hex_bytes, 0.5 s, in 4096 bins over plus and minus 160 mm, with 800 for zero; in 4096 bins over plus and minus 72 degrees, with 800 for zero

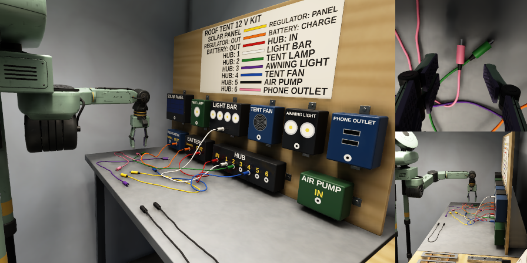R -293 280 1223, -6 99 10, 84 0 54, 54. Base. Camera 350, 1 16 99, 100 -5 0

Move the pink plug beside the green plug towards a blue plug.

9038078DA80180B840CD1800800800
